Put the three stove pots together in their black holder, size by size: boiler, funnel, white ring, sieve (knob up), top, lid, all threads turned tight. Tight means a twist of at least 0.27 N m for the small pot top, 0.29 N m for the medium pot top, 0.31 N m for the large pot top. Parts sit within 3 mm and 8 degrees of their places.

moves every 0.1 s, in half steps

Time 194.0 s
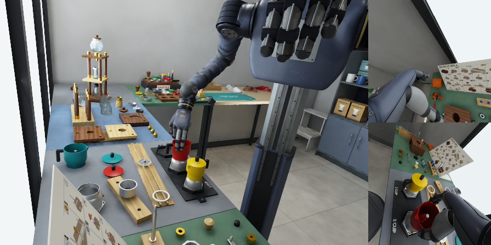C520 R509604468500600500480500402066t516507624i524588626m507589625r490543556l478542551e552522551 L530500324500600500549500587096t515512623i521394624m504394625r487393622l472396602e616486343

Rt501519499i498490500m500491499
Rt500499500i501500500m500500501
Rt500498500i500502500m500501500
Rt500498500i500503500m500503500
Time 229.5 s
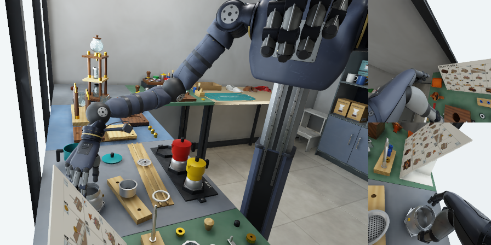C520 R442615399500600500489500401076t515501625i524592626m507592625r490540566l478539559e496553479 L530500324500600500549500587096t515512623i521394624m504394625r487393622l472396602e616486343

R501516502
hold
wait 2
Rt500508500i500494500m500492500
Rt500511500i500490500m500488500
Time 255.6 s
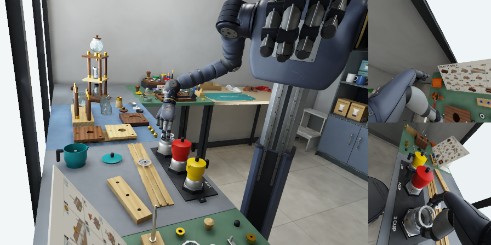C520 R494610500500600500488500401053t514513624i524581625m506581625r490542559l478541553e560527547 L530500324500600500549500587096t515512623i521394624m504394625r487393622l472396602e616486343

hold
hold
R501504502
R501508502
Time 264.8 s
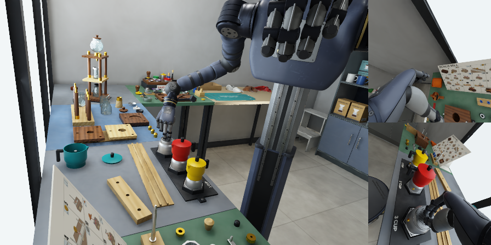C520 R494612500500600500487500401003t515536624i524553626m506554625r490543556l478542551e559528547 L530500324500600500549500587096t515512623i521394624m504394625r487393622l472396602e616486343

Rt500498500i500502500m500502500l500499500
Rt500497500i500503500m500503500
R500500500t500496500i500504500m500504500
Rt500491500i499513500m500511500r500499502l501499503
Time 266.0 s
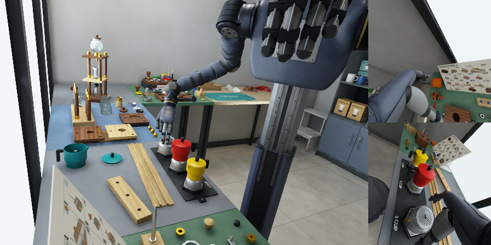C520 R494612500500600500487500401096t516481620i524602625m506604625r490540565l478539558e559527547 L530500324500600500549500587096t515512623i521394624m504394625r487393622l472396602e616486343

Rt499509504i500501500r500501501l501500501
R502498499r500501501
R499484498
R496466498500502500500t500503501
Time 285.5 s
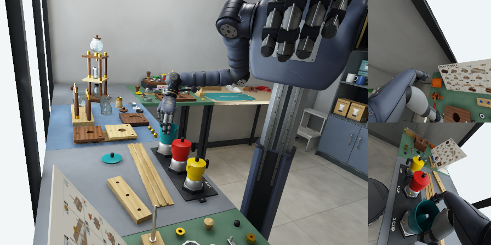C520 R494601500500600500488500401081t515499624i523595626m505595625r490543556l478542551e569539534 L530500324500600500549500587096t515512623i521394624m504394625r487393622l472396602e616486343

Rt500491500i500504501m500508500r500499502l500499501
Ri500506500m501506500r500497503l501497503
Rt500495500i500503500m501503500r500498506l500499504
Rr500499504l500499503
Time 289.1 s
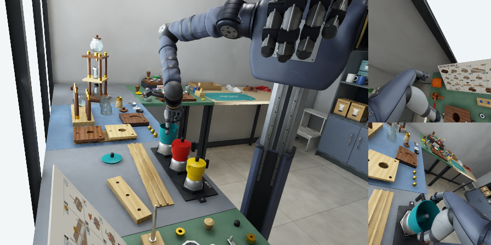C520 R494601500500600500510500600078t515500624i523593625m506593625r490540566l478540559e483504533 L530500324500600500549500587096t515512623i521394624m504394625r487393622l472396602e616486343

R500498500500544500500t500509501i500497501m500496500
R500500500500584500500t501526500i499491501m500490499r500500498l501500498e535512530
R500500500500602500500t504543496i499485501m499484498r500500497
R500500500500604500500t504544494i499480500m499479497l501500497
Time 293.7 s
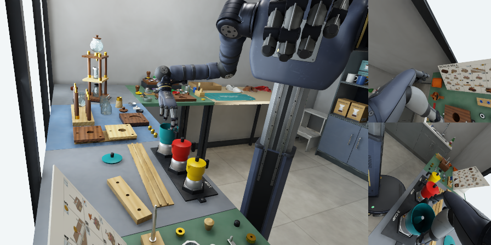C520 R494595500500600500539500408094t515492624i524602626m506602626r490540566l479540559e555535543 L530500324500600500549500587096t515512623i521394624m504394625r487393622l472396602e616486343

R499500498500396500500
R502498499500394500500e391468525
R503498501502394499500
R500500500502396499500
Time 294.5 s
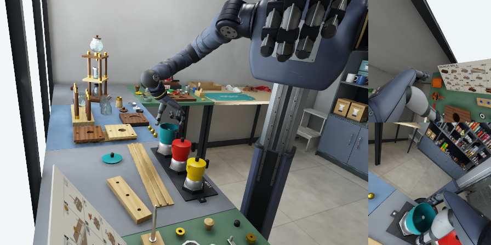C520 R494595500500600500587500550094t515492624i524602626m506602626r490540566l479540559e513521547 L530500324500600500549500587096t515512623i521394624m504394625r487393622l472396602e616486343

R501498497500396500500
R502500499500396500500e419446477
R500512500500396500500e407436466
R500522500500404500500e398436445
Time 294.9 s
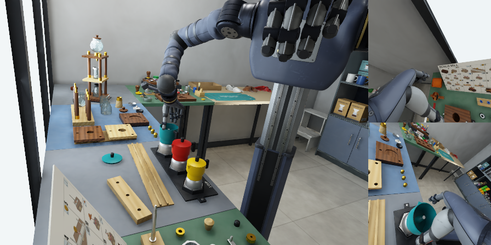C520 R494597500500600500526500597094t515492624i524602626m506602626r490540566l479540559e495510541 L530500324500600500549500587096t515512623i521394624m504394625r487393622l472396602e616486343

R502528499499442498500e423460446
R502528499499480498500e459488465
R500518500e484500484
hold
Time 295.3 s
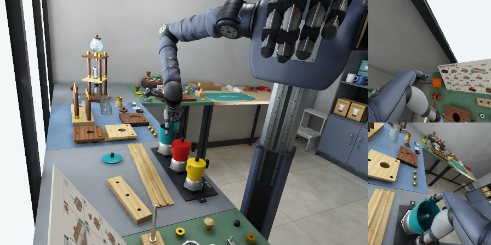C520 R494601500500600500508500600094t515492624i524602626m506602626r490540566l479540559e484505533 L530500324500600500549500587096t515512623i521394624m504394625r487393622l472396602e616486343

hold
hold
hold
hold
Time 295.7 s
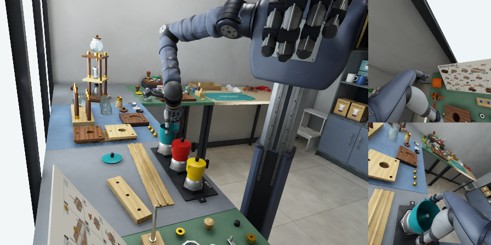C520 R494601500500600500509500600094t515492624i524602626m506602626r490540566l479540559e484504533 L530500324500600500549500587096t515512623i521394624m504394625r487393622l472396602e616485343

hold
R499500503
hold
hold
hold
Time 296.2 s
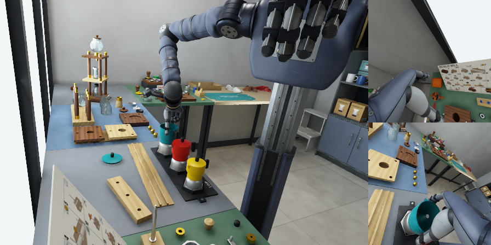C520 R494601500500600500509500600094t515492624i524602626m506602626r490540566l479540559e484504533 L530500324500600500549500587096t515512623i521394624m504394625r487393622l472396602e616485343

Rt500510501i500494500m500492500e493496493
R502498499t500513501i500490500m500489500
Rt500512500i500491499m500489500
R501500502500508500500i500498500
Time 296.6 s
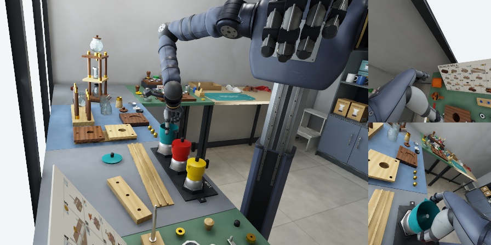C520 R494601500500600500509500600078t515501625i524594625m506594626r490540566l479540559e483503533 L530500324500600500549500587096t515512623i521394624m504394625r487393622l472396602e616486343

R501500502500542500500t500512501i499497501m500494500r500500499
R503500501500578500500t502528500i499489502m499487499r500500497l500500497
R502500499500594500500t503541496i499481501m499480497e545516538
R501500502500598500500r500500497
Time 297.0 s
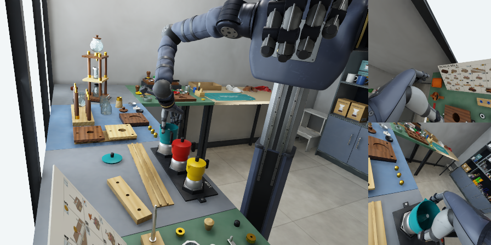C520 R494601500500600500554500584076t515503625i524594626m506593626r490540564l479540557e488505537 L530500324500600500549500587096t515512623i521394624m504394625r487393622l472396602e616485343

R501500502500598500500t503540494i498479500m499478497r500500497l501501498e584544550
R500500500500596500500r500500497l501501498e608568546
R502500499500596500500r500500497l501501498
R502500499500596500500r500500497l500500498e599554522
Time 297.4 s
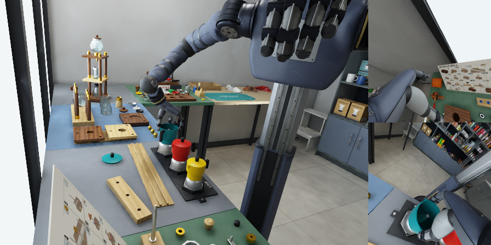C520 R494601500500600500597500525075t515503625i523594626m506593625r490540561l479541554e508516546 L530500324500600500549500587096t515512623i521394624m504394625r487393622l472396602e616485343

R502500499500596500500e607556515
R502500499500598500500i499480500r500501497l500500498
R502500499500596500500e586518510
R500500500500596500500
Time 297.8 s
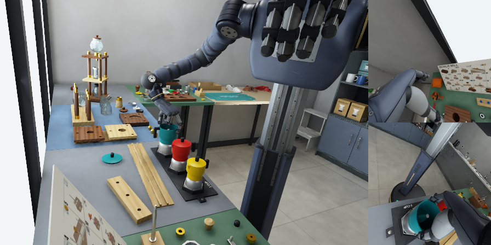C520 R494601500500600500592500462075t515503625i524593626m506593626r490540558l479541552e529525549 L530500324500600500549500587096t515512623i521394624m504394625r487393622l472396602e616485343

R500500500500596500500r499501499l500501499
R500500500501592502500
R500500500500570500500
R499500498498546501500m500479497r500502499
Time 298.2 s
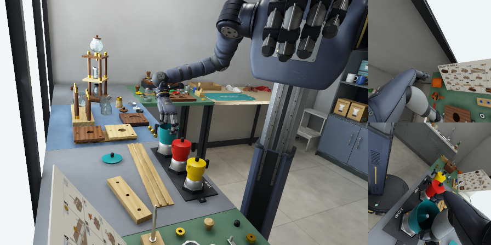C520 R494601500501600500543500410075t515503625i524593626m506593626r490541557l478542551e548528548 L530500324500600500549500587096t515512623i521394624m504394625r487393622l472396602e616485343

R499500498500534500500
R499500498500532500500
R499500498500532500500
R499500498501532502500
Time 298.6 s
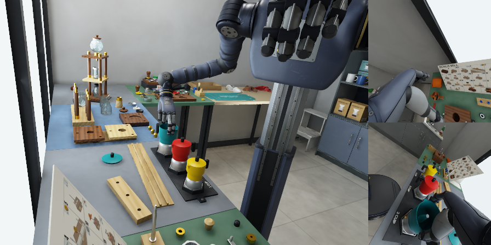C520 R494601500501600500519500402075t513503625i524593626m507593625r490543556l478542551e556529546 L530500324500600500549500587096t515512623i521394624m504394625r487393622l472396602e616485343

R499500498499532503500
R497500499498532501500
R497500499500526500500t508541494
R497500499500518500500
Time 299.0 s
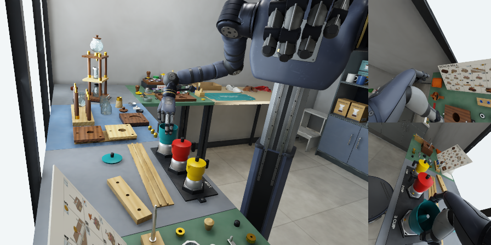C520 R494601500500600500498500400075t510503624i525592626m508593625r490543556l478542551e563530544 L530500324500600500549500587096t515512623i521394624m504394625r487393622l472396602e616485343

R497500499500514500500t511541494
R497500499500512500500
R497500499500512500500t513541494i496482500m497478497
R497500499501514502500
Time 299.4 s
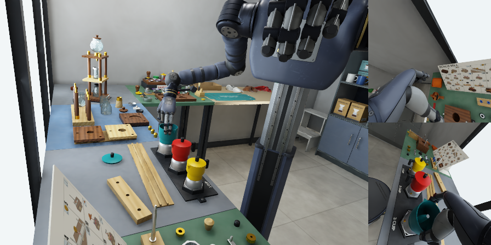C520 R494601500501600500491500400075t511503625i525592626m508593625r490543556l478542551e565530543 L530500324500600500549500587096t515512623i521394624m504394625r487393622l472396602e616485343

R497500499501514502500
R500500500498514501500
R500500500498514501500
R500500500500498500500t514542494i497481500
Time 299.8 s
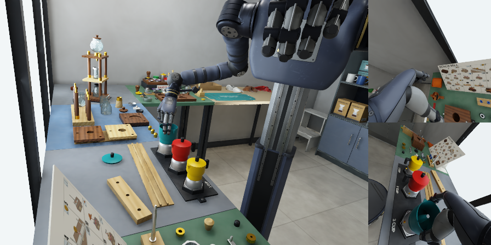C520 R494601500500600500483500401075t511503624i525592626m508593625r490543556l478542551e568531542 L530500324500600500549500587096t515512623i521394624m504394625r487393622l472396602e616485343

R497500499
hold
R500500500
hold
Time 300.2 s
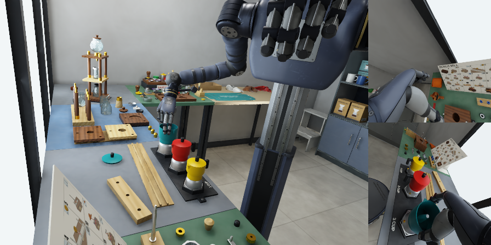C520 R494601500500600500488500401075t514503625i524593626m507593626r490543556l478542551e566530543 L530500324500600500549500587096t515512623i521394624m504394625r487393622l472396602e616485343

Rt510532497i497486500m498484498
Rt504511501i499495501m499494500
Rt500499500i500501500m500501500
Rt500498500i500502500m500502500
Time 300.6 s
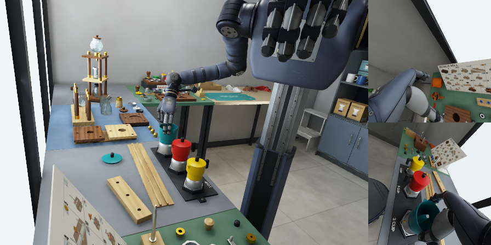C520 R494601500500600500487500401079t513500625i524594626m507594626r490543556l478542551e566530543 L530500324500600500549500587096t515512623i521394624m504394625r487393622l472396602e616485343

Rt501497500i500503500m500503500
Rt501497500i500504500m500504500
Rt501494500i500505500m499505500r500498504l500499501
Ri500503500r500499503l501498505
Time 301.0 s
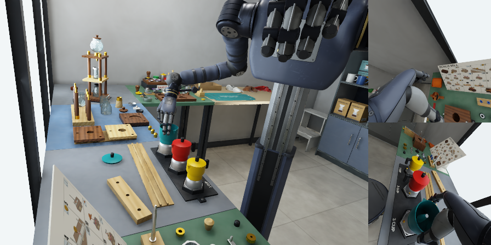C520 R494601500500600500486500401087t514496625i524599626m507598626r490543556l478541551e567530542 L530500324500600500549500587096t515512623i521394624m504394625r487393622l472396602e616485343

Rr500498507l500499504
Rr500500504l500499503
R500498500r500500504l500500502
R500484500r500500502
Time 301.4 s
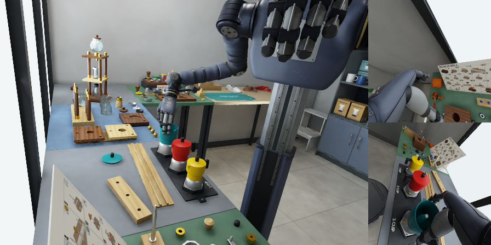C520 R494601500500600500486500401092t515493625i524600626m506600626r490541563l478540556e567530542 L530500324500600500549500587096t515512623i521394624m504394625r487393622l472396602e616485343

R500468500r500500502l500500502
R502464499r500500502
R501470502r500500502l500500502
R501482502r500499501
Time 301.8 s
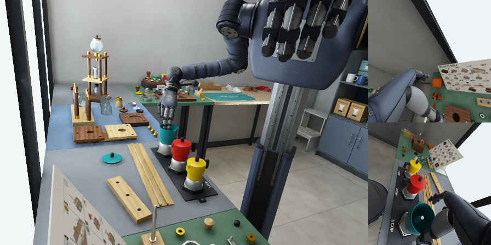C520 R494594500500600500486500401092t515493625i524600626m506600626r490541565l478540558e567527544 L530500324500600500549500587096t515512623i521394624m504394625r487393622l472396602e616485343

Rr500499501l501500501
hold
hold
R489488495500502500500t500508500i499493500m500492500l500499501
R475480488500504500500t500511500i499490500m500489500
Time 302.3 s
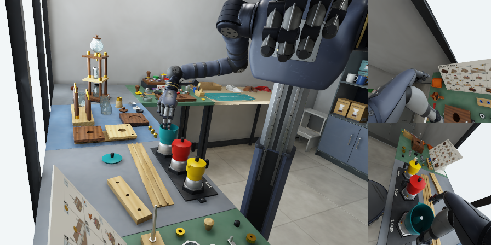C520 R494594500500600500486500401091t515493625i524600626m506600626r490540566l479540559e567527545 L530500324500600500549500587096t515512623i521394624m504394625r487393622l472396602e616485343

R456490481500508500500t500510499i500491499m500489499
R443508476500512500500t500509499i500492499m500488499
R436522473500514500500t500511500i500490500m500488500
R438528472500512500500t500513500i500488500m500488500
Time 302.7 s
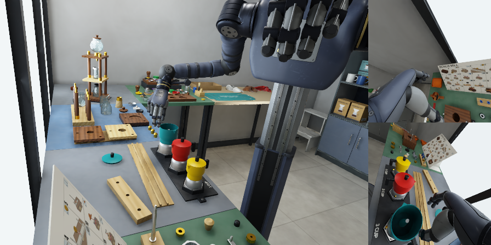C520 R482594495500600500477500403061t515508624i524585625m506583625r490540566l478539560e557532544 L530500324500600500549500587096t515512623i521394624m504394625r487393622l472396602e616485343

R438528472501512502500t500512500i500488500m500488500
R439528474501512502500t500510500i500488500m500488500
R439530474500512500500t500509500i500489500m500494500
R441530473500512500500t500508500i500495500m500496500
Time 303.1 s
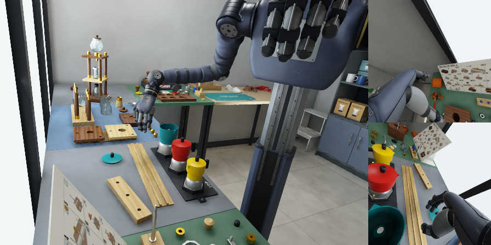C520 R470599490500600500470501405035t515520624i524572626m506570625r490540566l478539560e545539540 L530500324500600500549500587096t515512623i521394624m504394625r487393622l472396602e616485343

R439530474499514503500t500503500i500496500m500497500
R439530474499514503500t500503500
R439530474500512500500t501506499i500495499m500497499r500500499l501500499
R441530473500512500500t500502500i500499500m500499500r499500500l501500500
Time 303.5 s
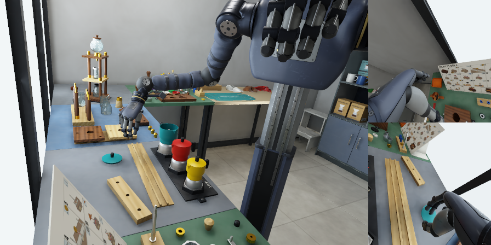C520 R457606484500600500461500408025t515526624i524567626m506566625r490540566l478539560e534545534 L530500324500600500549500587096t515512623i521394624m504394625r487393622l472396602e616485343

R440532475501512502500r499500500e456526460
R442532474501512502500r500500501
R448532477500510500500i500501500m500501500
R456532481500508500500
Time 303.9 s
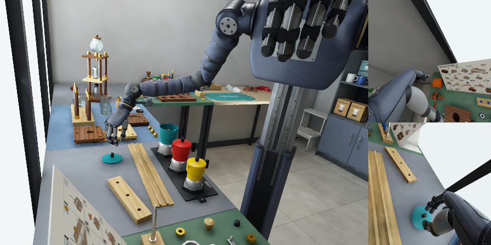C520 R442614478501600500452501412023t515528624i524566626m506566625r490540566l479539560e524550525 L530500324500600500549500587096t515512623i521394624m504394625r487393622l472396602e616485343

R469530487499506503500
R483526492499504503500
R493516497
R500504500
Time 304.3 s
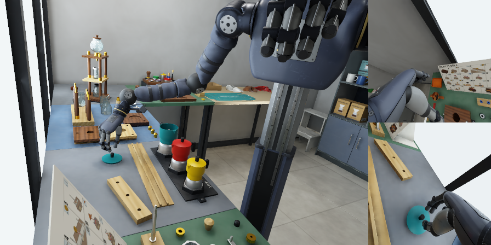C520 R438620476500600500449500414024t515528624i524566625m506567625r490540567l479539560e520552520 L530500324500600500549500587096t515512623i521394624m504394625r487393622l472396602e616485343

hold
hold
hold
hold
R501518497
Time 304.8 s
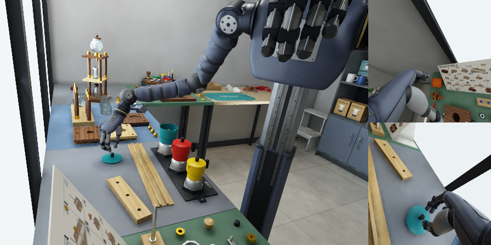C520 R438620476500600500449500414024t515528624i524566625m506567625r490540567l479539560e520552521 L530500324500600500549500587096t515512623i521394624m504394625r487393622l472396602e616485343

R502534496
R502538496
R500530500
R500516500
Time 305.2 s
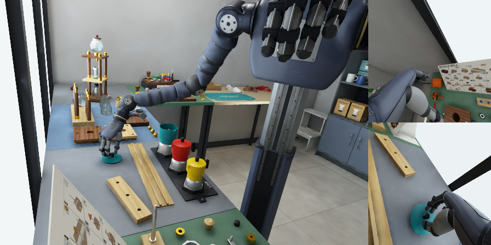C520 R438627475500600500449500414024t515528624i524566625m506567625r490540567l479539560e519554517 L530500324500600500549500587096t515512623i521394624m504394625r487393622l472396602e616485343

hold
R500500500
hold
Rt500504500i500495500m500496500
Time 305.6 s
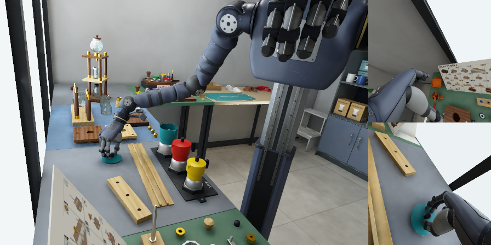C520 R438628475500600500449500414023t515528624i524566625m506567625r490540567l479539560e519554517 L530500324500600500549500587096t515512623i521394624m504394625r487393622l472396602e616485343

Rt500505500
Rt500505500i500494500m500496500
Rt500505500i500494500m500496500
Rt500504500i500494500m500496500
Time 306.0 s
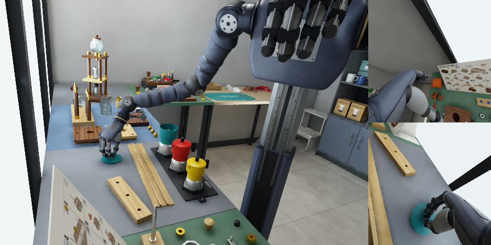C520 R438628475500600500449500414012t515533625i524559626m506561625r490540567l479539560e519554517 L530500324500600500549500587096t515512623i521394624m504394625r487393622l472396602e616485343

Rt500504500i500494500m500496500
Rt500500499i500499499m500495500
Rm500496500
Rm500495500
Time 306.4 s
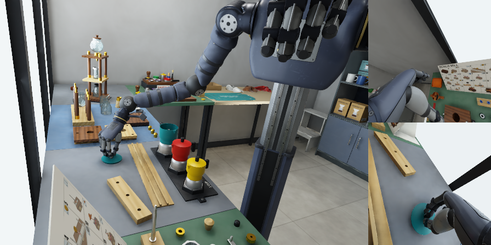C520 R438628475500600500449500414009t515533624i524558625m506557625r490540567l479539560e519554517 L530500324500600500549500587096t515512623i521394624m504394625r487393622l472396602e616485343

Rt501504499i499497499m500500499r500500499
Rt501511497i499494498m500497498r500500498l500501498
Rt501516495i498492498m499496497r500500497l501500497
R500494500t501514496r500500497
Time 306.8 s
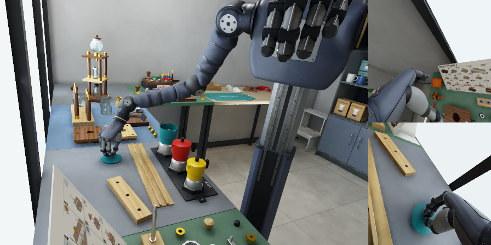C520 R438628475500600500449500414006t514536624i524557625m506556624r490540564l479539558e519554517 L530500324500600500549500587096t515512623i521394624m504394625r487393622l472396602e616485343

R500470500m500495498r500500497l501500497
R501442502t502513496i499492497r500500497
R504418502i499491497m500494498r500500497l500500497
R509406503t502514495i498490496m499494497r500500497l500500498
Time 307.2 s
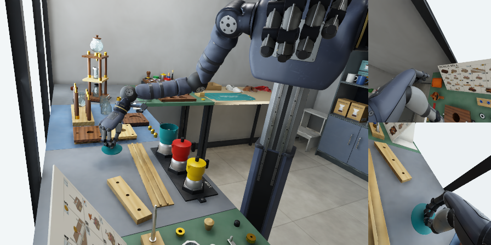C520 R438617475499600500449500414005t514536624i524557625m507556625r490540561l479539555e521551522 L530500324500600500549500587096t515512623i521394624m504394625r487393622l472396602e616485343

R524406510499496498500t502516494m499493496r500500497l500500498
R541414518499490498500t503518494i497489496m500492496r500501497l500501498e529476543
R561432526500486500500m500493497
R576450534500484500500
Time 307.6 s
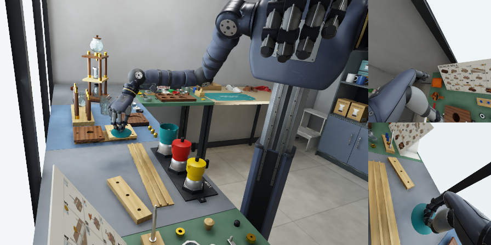C520 R449597480499600500456500410005t515536624i524557626m506555625r490541558l479540552e528546532 L530500324500600500549500587096t515512623i521394624m504394625r487393622l472396602e616486343

R585464537501482497500r499501499l500501499
R589474539501482497500
R590478541500482500500
R589478539500482500500r500501499l500501499
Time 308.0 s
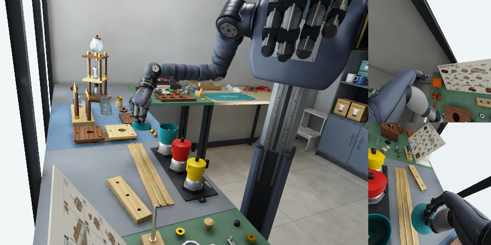C520 R468591488499600500469500405005t515536624i524557626m506555625r490541557l478541552e543539540 L530500324500600500549500587096t515512623i521394624m504394625r487393622l472396602e616485343

R589480539499480498500
R589480539499480498500
R586486538499482498500
R581496535499484498500
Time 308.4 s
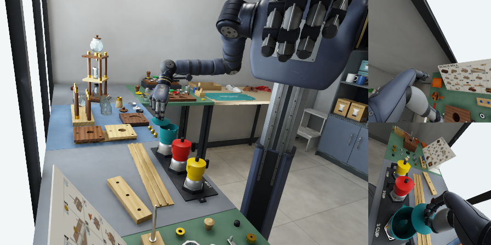C520 R485587496500600500481500402005t515536624i524557626m506555625r490542556l478542551e560530545 L530500324500600500549500587096t515512623i521394624m504394625r487393622l472396602e616485343

R561512526502488499500
R537524516502492499500
R516520506
hold
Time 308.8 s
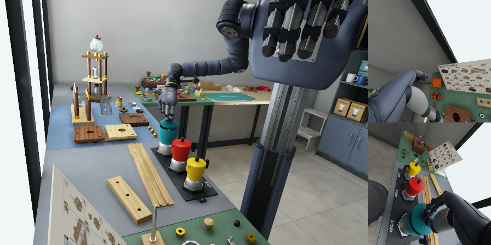C520 R494591500500600500487500401005t515536624i524557626m506555625r490542556l478542551e568527544 L530500324500600500549500587096t515512623i521394624m504394625r487393622l472396602e616485343

R498502501
Rt502516494i497488495r500501499
hold
R500502500
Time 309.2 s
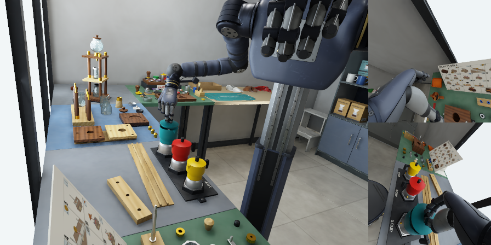C520 R494591500500600500487500401005t514536624i523557626m506555625r490543556l478542551e568527544 L530500324500600500549500587096t515512623i521394624m504394625r487393622l472396602e616485343

R501508502
R501510502
R500510500
R502510499
